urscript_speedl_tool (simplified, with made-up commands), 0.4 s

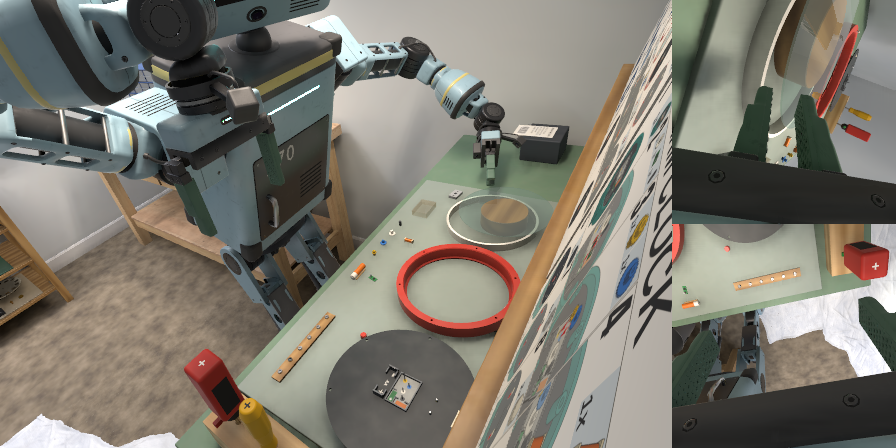R -161 235 424, 0 100 0, -59 0 -81, 110. L 324 588 954, -22 46 -86, -12 -89 -45, 20. Base. Camera 651, -10 57 82, 98 18 0

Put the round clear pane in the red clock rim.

right: speedl(in_tool([0.000, 0.000, 0.000, 0.00, 0.00, 0.00]), a=5)
right: rq_move(0)
left: speedl(in_tool([0.044, -0.003, -0.006, 0.00, 0.00, 0.00]), a=5)
left: rq_move(210)
set_base([0.000, 0.000, 0.000])
